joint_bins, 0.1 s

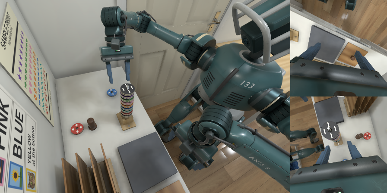R joints 108 61 -83 94 -64 89 -37, 479 -256 245, 16 44 -89, 96 -26 4, 56. L joints 105 29 -88 99 105 -97 71, 435 84 168, 0 0 -100, 0 100 0, 110. Torso joints 266. Base. Camera 680 88 637, -46 -44 -77, -79 60 13

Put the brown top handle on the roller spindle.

124 115 124 109 117 134 102 129 128 128 128 129 128 128 129 255 128 128 128 128
